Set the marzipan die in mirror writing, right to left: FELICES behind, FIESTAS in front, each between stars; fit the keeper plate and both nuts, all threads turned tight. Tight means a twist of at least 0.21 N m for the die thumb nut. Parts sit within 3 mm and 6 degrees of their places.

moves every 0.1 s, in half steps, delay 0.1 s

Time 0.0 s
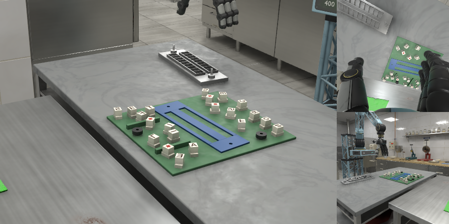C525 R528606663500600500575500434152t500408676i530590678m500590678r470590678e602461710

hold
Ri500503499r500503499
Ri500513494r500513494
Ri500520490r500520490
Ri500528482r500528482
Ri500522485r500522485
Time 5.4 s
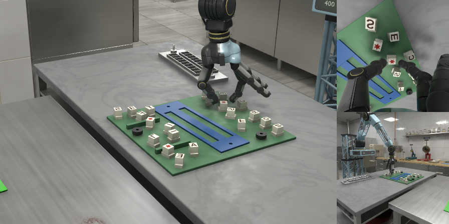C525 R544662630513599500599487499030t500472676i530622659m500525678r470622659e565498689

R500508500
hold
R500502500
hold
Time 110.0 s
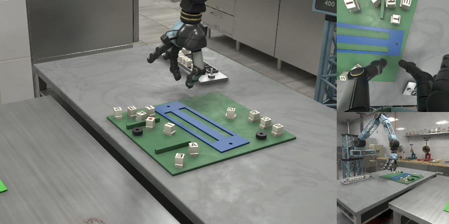C525 R513646626493599509444489582031t500472676i530625657m500526678r470624658e594494647

R498500371502546500500
R496500371500544500500
R496500371500542502500
R495502373500542502500
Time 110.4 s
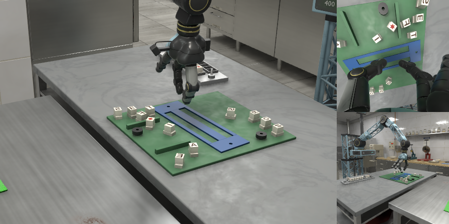C525 R512646598497599512475488596031t500472676i530625657m500526678r470624658e599508630

R498502371498540500500
R497500373498536500500
R495500381498532500500
R498502388498528500500
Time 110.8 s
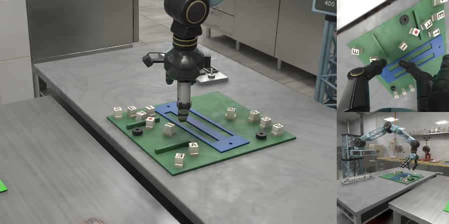C525 R512645571500599512502488599031t500472676i530625657m500526678r470624658e599526619

R496504402498524500500
R494506418498518500500
R493508430498514500500
R495520447498510501500
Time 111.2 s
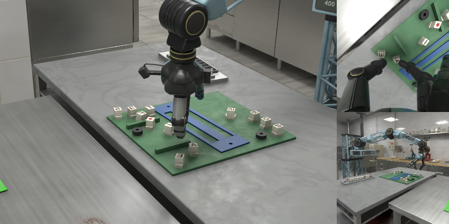C525 R511646552502599513517487598031t500472676i530625657m500526678r470624658e594547616

R497536464
R496534483498500500500
R495522495
R496508499
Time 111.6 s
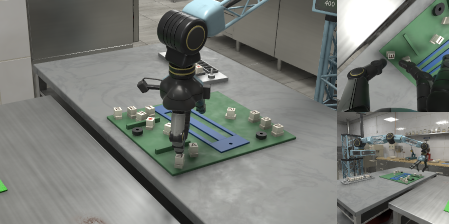C525 R511653547502599513519487597031t500472676i530625657m500526678r470624658e590559616

hold
R500500500
hold
hold
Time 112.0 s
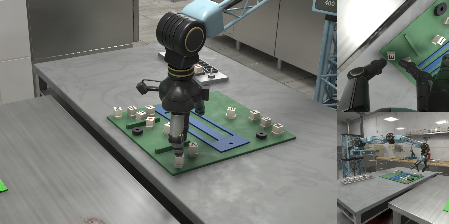C525 R511653547502599512519488597031t500472676i530625657m500526678r470624658e590558616

R500508502
R498520501
R498534501
R498540500
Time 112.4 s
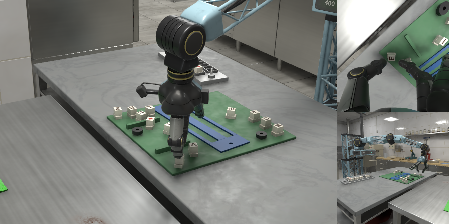C525 R510657547502599512519488597031t500472676i530625657m500526678r470624658e590562617

R500534500
R500520502
R500506502
R500502500
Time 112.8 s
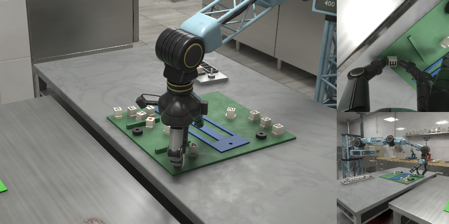C525 R510662547502599512519488597031t500472676i530625657m500526678r470624658e589565617

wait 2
Rt500501500m500499500
Rt500504500m500496500
Rt500505500m500495500
Rt500505500m500495500
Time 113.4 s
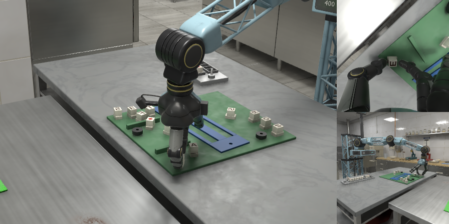C525 R510662547502599512519488597027t500474676i530625657m500524678r470624658e589565617

Rt500505500m500495500
Rt500501499m500498499
Rt500509497i500497503m500486495r500499501
Rt500518493i500493506m500473488r500496504
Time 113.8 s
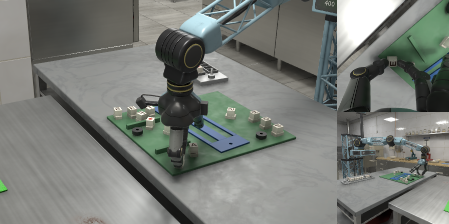C525 R510662547502599512519488597019t500477676i530624657m500519678r470623658e589565617

Rt500524489i500493506m500465482r500492507
Rt500523490i500492506m500468484r500491507
Rt500522491i500492506r500492506
Rt500520491i500492506m500469485r500492506
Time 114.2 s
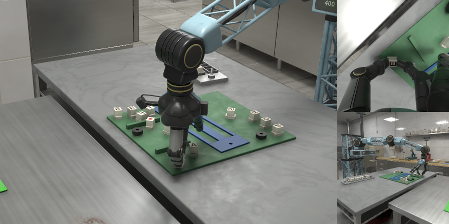C525 R510662547502599512519488597015t500479675i530615665m500518677r470614666e589565617

Rt500520492i500492505m500470486r500492505
R500486500i500492505r500493505
R500470502t500519492i500492505m500471486r500496502
R501442511500494500500i500492505r500496502e523440489
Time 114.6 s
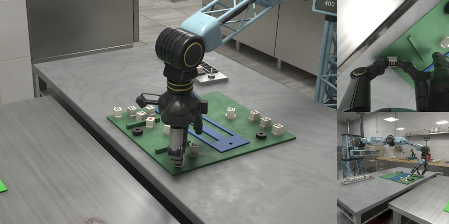C525 R510659547502599512519488597016t500479675i530606671m500518677r470607671e589563617

R504416526500486500500m500471487r500499500e536402487
R504418540500480500500m500472487r500496502
R505454563502478500500i500499500r500495502
R504486573502476500500
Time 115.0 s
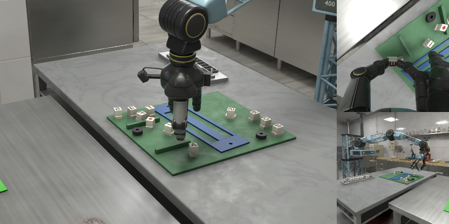C525 R511645555501599512506488599016t500479675i530600675m500518677r470602673e597541615

R508496582502472500500i500499500r500495502
R508494597502466500500i500497501r500495502
R507496609502462500500
R507498617502456500500i500496501
